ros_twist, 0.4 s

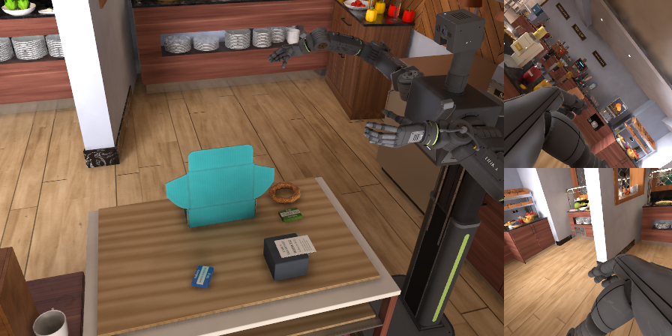R 521 -521 404, 72 26 -65, 34 -94 0, 81, tips 13 -10 103, 18 89 104, 3 90 105, -10 90 102, -24 88 86. L 458 272 545, 66 -74 10, -75 -66 2, 81, tips 13 10 103, 18 -89 104, 3 -89 105, -11 -90 102, -24 -88 86. Base. Camera 984 1199 1073, -17 -81 -56, -98 20 2

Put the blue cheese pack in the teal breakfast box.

right_twist: {linear: {x: 0.001, y: 0.001, z: 0.000}, angular: {x: 0.00, y: 0.00, z: 0.00}}
right_gripper: {position: 0.081}
right_thumb: {thumb_x: 0.000, thumb_y: 0.000, thumb_z: 0.000}
right_index: {index_x: 0.000, index_y: 0.000, index_z: 0.000}
right_middle: {middle_x: 0.000, middle_y: 0.000, middle_z: 0.000}
right_ring: {ring_x: 0.000, ring_y: 0.000, ring_z: 0.000}
right_little: {little_x: 0.000, little_y: 0.000, little_z: 0.000}
left_twist: {linear: {x: 0.001, y: 0.001, z: 0.000}, angular: {x: 0.00, y: 0.00, z: 0.00}}
left_gripper: {position: 0.081}
left_thumb: {thumb_x: 0.000, thumb_y: 0.000, thumb_z: 0.000}
left_index: {index_x: 0.000, index_y: 0.000, index_z: 0.000}
left_middle: {middle_x: 0.000, middle_y: 0.000, middle_z: 0.000}
left_ring: {ring_x: 0.000, ring_y: 0.000, ring_z: 0.000}
left_little: {little_x: 0.000, little_y: 0.000, little_z: 0.000}
cmd_vel: {linear: {x: -0.038, y: -0.224}, angular: {z: 0.411}}
